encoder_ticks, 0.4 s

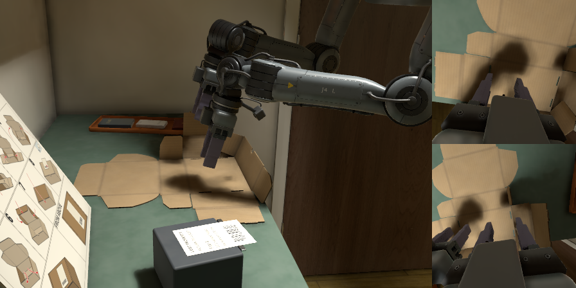R joints 12 1 -21 99 -23 -93 44, 514 -86 940, 31 0 -95, 1 -100 1, 50. L joints 13 4 -29 89 -19 -84 48, 506 65 873, 28 0 -96, 0 -100 0, 50. Torso joints 537. Base. Camera 624 1017 1242, -13 -93 -33, -99 13 2
2184,2063,1809,3169,1781,992,2548,50,2195,2094,1722,3061,1828,1093,2595,50,537,0,0,2048

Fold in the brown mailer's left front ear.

2209,2087,1703,3019,1833,1113,2604,50,2043,2152,1779,3289,1804,1041,2578,10,537,0,0,2048
